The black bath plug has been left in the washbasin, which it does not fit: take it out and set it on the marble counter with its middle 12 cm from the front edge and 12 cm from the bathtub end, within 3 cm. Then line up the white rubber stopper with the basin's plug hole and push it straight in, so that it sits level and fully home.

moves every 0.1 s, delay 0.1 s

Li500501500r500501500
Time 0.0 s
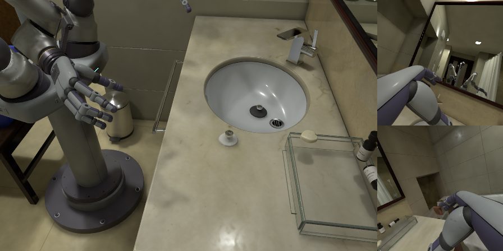C543 R459600381585552494505481402106t516488636i528615637m505616638r482616634 L511584496572535440431546444106t517512636i528385637m505384638r482384634

L507509498502500502500t500494501i499506501m500506500r501506500
L519523494504500506500t500489501i499511501m500512500r501512500
L528533492507499510500t500489501i499513500m500512500r501512500
L530537492509499513500t500488500i499511500m500512500r501512500
L531537491510499514500t500489500i499510500m500512500r501512500
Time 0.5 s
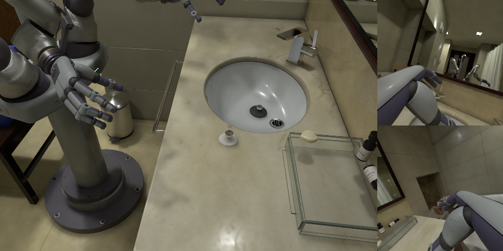C543 R459600381585552494505481402106t516488636i528615637m505616638r482616634 L518593494569544442427543446091t517502637i527396638m506394638r483394634

L530535491510499514500t500489500i499512500m500512500r501512500
L529534491510499515500t500488500i499511500m500512500r501512500
L527532492510499515500t500489500i499511500m500512500r501512500
L526531493510499514500t500490500i500505500m500505500r500505500
L524530493509500512500t500498500i500505500m500505500r500505500
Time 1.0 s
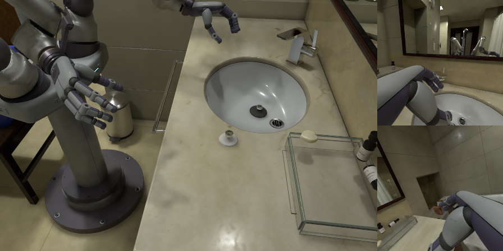C543 R459600381585552494505481402106t516488636i528615637m506616638r482616634 L535615489552573456417530452054t517484637i526414638m506414638r485414634

L523528493508500511500t500498500i500503500m500503500
L522527494508500511500t500498499i500503499m500502499
L522528494508500511500t501483497i499510498m500505498
L521529494507500510500t500498500i500502500m500501500
L523533494507500509500t500490499i499507500m500504500
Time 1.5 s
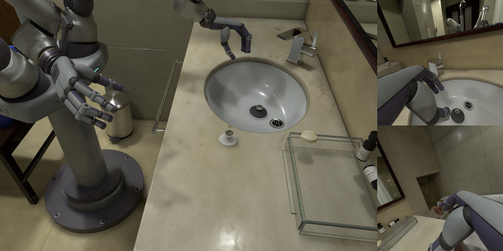C543 R459600381585552494505481402106t516488636i528615637m505616638r482616634 L547632486535588468412518455038t517474636i525421637m505419637r485417634

L525536493506500509500t499507501i500495501m500498501
L526540493504500507500
L526542494502500503500
L524543494
L523542495
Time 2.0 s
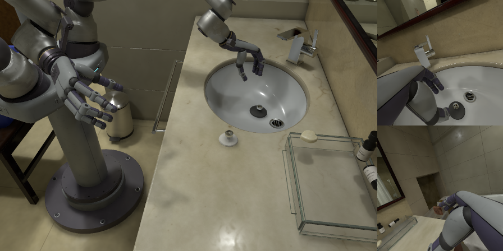C543 R459600381585552494505481402106t516488636i528615637m505616638r482616634 L561653482523594476411511456044t516479636i525418638m505418638r485417634

L521538495
L519533496
L512522497
L505509500
hold
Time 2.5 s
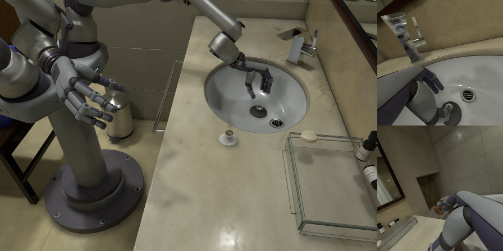C543 R459600381585552494505481402106t516488636i528615637m506616638r482616634 L570670480523594476411511457045t516479636i525418638m506418638r485417634

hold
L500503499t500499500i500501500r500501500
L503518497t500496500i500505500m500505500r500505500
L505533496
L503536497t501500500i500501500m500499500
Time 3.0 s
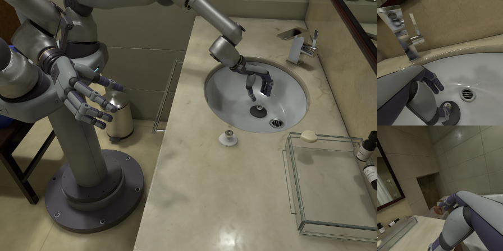C543 R459600381585552494505481402106t516488636i528615637m506616638r482616634 L571675480524594476411511457041t516477637i525420638m506420638r486419634

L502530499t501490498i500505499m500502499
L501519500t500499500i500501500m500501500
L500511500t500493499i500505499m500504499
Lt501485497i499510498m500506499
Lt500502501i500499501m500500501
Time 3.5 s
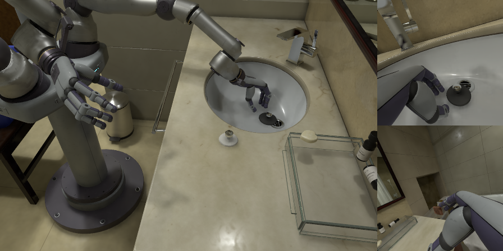C543 R459600381585552494505481402106t516488636i528615637m505616638r482616634 L571687479524594476411511457031t517471636i525425637m506423637r486422634

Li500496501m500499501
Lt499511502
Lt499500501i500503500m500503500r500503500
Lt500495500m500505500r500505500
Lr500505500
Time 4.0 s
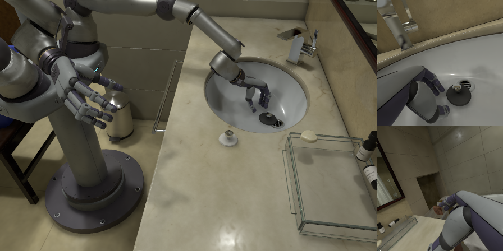C543 R459600381585552494505481402106t516488636i528615637m506616638r482616634 L571687479524594476411512456031t516472637i525426638m505425638r486423634

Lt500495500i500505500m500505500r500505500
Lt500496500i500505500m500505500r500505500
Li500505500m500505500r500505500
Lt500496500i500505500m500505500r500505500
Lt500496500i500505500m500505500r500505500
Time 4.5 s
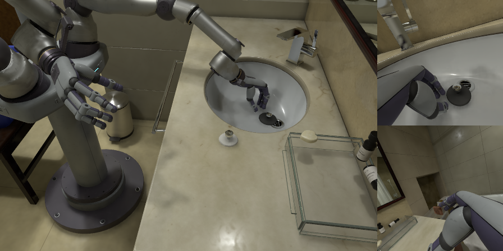C543 R459600381585552494505481402106t516488636i528615637m506616638r482616634 L571687479524594476411512456016t517465637i524433638m505432638r487431634

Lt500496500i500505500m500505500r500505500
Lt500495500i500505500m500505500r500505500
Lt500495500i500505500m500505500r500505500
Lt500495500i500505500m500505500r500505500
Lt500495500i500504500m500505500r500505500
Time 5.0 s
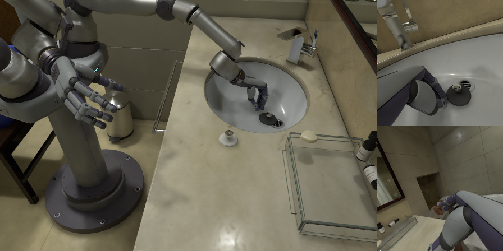C543 R459600381585552494505481402106t516488636i528615637m505616638r482616634 L571687479524594476411512456002t517459637i523441638m506440638r487439634

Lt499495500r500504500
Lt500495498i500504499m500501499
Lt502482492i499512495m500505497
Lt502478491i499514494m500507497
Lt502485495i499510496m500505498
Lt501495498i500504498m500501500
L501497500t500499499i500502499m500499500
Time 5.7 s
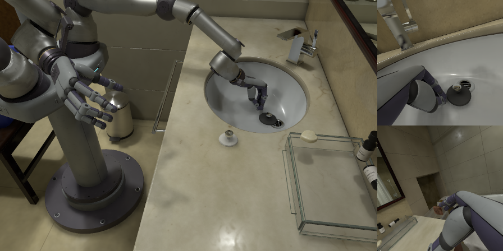C543 R459600381585552494505481402106t516488636i528615637m506616638r482616634 L571687479524594476411512456000t516453636i523444638m505445637r488443634

L501482499499500499500t500506500i500495501m500493501r499494501
L503467497498501498500t500518501i502483501m500487501r499488500
L507462490497502497500t500525501i503473502m500477501r498475501
L511468484496502496500t500522501i502481500m500483500r498481500
L512485482497502497500i501489499m500485500r499488499
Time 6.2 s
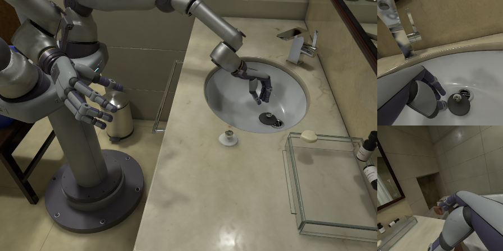C543 R459600381585552494505481402106t516488636i528615637m505616638r482616634 L573675477526593473410513457021t516468637i524428640m506432638r487431635

L511500485498501498500r500495499
L507506492t501501500i500499499m500496500
hold
hold
hold
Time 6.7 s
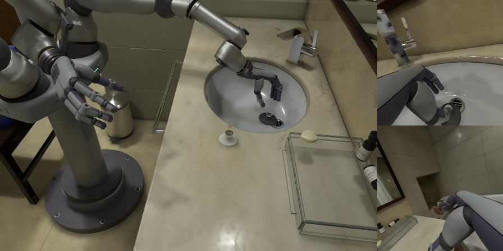C543 R459600381585552494505481402106t516488636i528615637m506616638r482616634 L578672471529591469410515458046t517480637i525418638m505418638r485417634

L502516497t500495500i500504500m500504500r500503500
L504532494t500493499i500504499m500502499r500505500
L503536495t501480496i499511498m500506498
L502527498t500497500i500502500m500501500
L502518500t501488497i499508499m500505499
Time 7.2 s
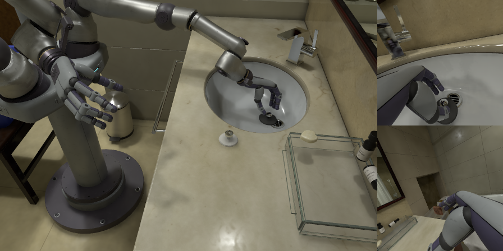C543 R459600381585552494505481402106t516488636i528615637m505616638r482616634 L579682469529591469410514458034t517472636i525423637m505421637r486422634

L501509500t499508502i500497501m500500501
L500503500
Lt499509502
hold
L500500499t500501500
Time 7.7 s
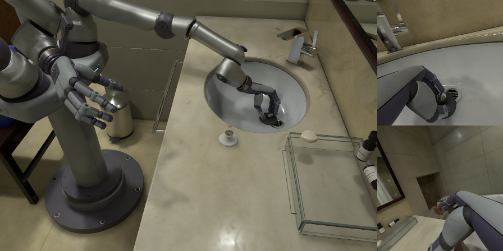C543 R459600381585552494505481402106t516488636i528615637m505616638r482616634 L579688469529591469410515458034t516473637i525424638m506423638r486422634

hold
hold
Lt500496500i500503500m500503500r500503500
Lt500494500i500505500m500505500r500505500
Lm500505500r500505500
Lt500495500i500505500m500505500r500505500
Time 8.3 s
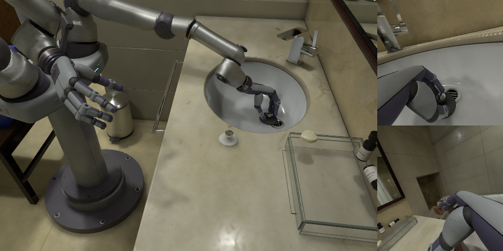C543 R459600381585552494505481402106t516488636i528615637m506616638r482616634 L579688469529591469410515458030t516471637i525426638m505425638r486425634

Lt500496500i500505500m500505500r500505500
Lt500496500i500505500m500505500r500505500
Lt500495500i500505500m500505500r500505500
Lt500499500i500501500m500501500r501506500
Lt501484495i499509497m500504498
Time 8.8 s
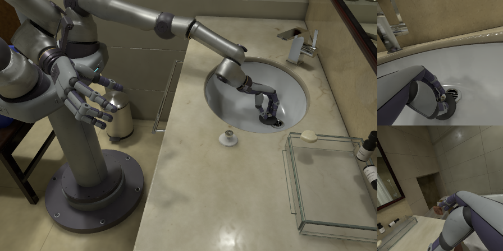C543 R459600381585552494505481402106t516488636i528615637m505616638r482616634 L579688469529591469410515458018t517466637i524431638m506432638r487432634

Lt503469487i499518493m500508495
Lt505459480i498524490m500513494
Lt505462481i498524490
Lt505463482i498524490m500514494r500503499
hold
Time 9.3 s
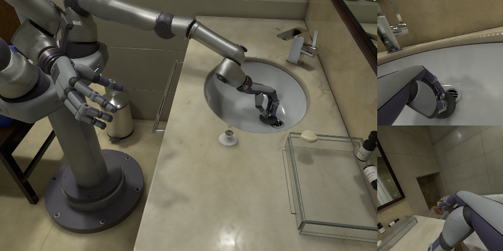C543 R459600381585552494505481402106t516488636i528615637m505616638r482616634 L579687469529591469410515458013t517461636i524433638m506432637r487436634

Li498525489
L500500500
L500495500
L499488500
L497478500
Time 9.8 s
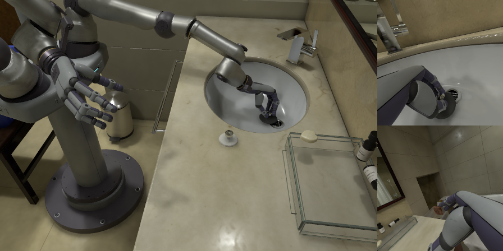C543 R459600381585552494505481402106t516488636i528615637m506616638r482616634 L579686469529591469410515458012t517461636i524432638m506433638r487438633

L495472499
L496481499
L498493500
hold
hold
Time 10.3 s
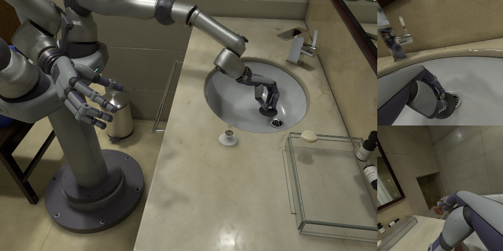C543 R459600381585552494505481402106t516488636i528615637m505616638r482616634 L577678469529591469410515458012t517461636i524432638m505432638r487438633

L494484495
L487466490
L484455488
L482454487500501501500
L480455485500505500500
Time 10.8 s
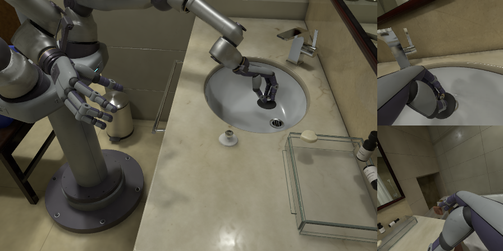C543 R459600381585552494505481402106t516488636i528615637m506616638r482616634 L572663465529590469410515458012t517461636i524432638m505432638r487438633

L478456483501509500500
L476459479501511500500
L474464475500513500500
L471470471500514500500
L469476468500515500500t504464482r500499500
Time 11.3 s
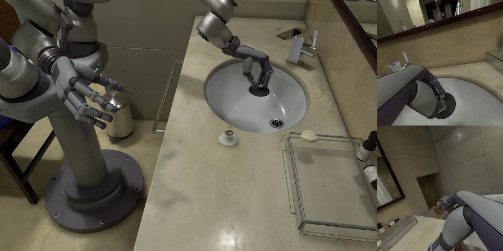C543 R459600381585552494505481402106t516488636i528615637m506616638r482616634 L558641453524590465404516476012t517461636i524432638m506432638r487438633

L467484464500516500500
L467490463500516499500
L467495461500516499500
L467498461500517500500
L466500461500517500500
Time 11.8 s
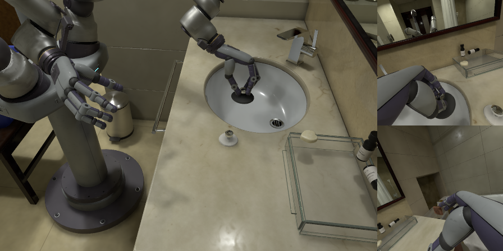C543 R459600381585552494505481402106t516488636i528615637m506616638r482616634 L540634432514591460402517505012t516461636i524432638m506432638r487437633

L467500462500516499500
L467501461500515500500
L468501461500514500500
L468503461500513499500
L466506460500512500500
